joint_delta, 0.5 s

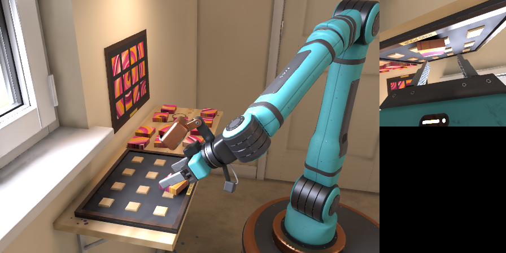R joints -46 -10 126 -62 55 98, 548 273 903, 76 -26 -60, 32 95 0, 68. Camera 495 991 1372, 1 -91 -42, -100 -1 0

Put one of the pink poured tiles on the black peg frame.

R491522486514605576501
